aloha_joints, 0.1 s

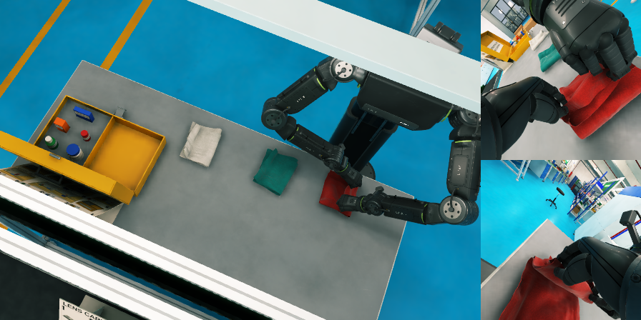R joints 37 37 -104 110 22 -25 11, 228 15 75, 1 14 -99, 6 99 14, 0, tips 13 37 102, 20 49 105, 5 48 104, -9 36 47, -18 35 42. L joints 74 21 -136 99 35 -13 30, 334 22 74, 0 7 -100, -1 100 7, 0, tips 15 -39 102, 20 -50 105, 4 -44 104, -9 -36 47, -18 -35 43. Torso joints 916. Base. Camera 1040 -245 1894, -36 -10 -93, -41 91 6
[1.298, 0.363, -2.382, 1.728, 0.617, -0.220, 0.521, 0.00, 0.015, -0.039, 0.102, 0.020, -0.050, 0.105, 0.004, -0.044, 0.104, -0.009, -0.036, 0.047, -0.018, -0.035, 0.043, 0.647, 0.638, -1.817, 1.926, 0.378, -0.441, 0.196, 0.00, 0.013, 0.037, 0.102, 0.020, 0.049, 0.105, 0.005, 0.048, 0.104, -0.009, 0.036, 0.047, -0.018, 0.035, 0.042, 0.916, 0.000, 0.000, 0.000]

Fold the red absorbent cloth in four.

[1.224, 0.306, -2.345, 1.657, 0.604, -0.242, 0.526, 0.00, 0.016, -0.053, 0.095, 0.018, -0.039, 0.101, 0.004, -0.037, 0.100, -0.009, -0.036, 0.047, -0.018, -0.035, 0.043, 0.617, 0.686, -1.830, 1.889, 0.355, -0.354, 0.173, 0.00, 0.015, 0.051, 0.095, 0.018, 0.041, 0.101, 0.004, 0.041, 0.101, -0.009, 0.037, 0.047, -0.018, 0.034, 0.043, 0.916, 0.000, 0.000, 0.000]
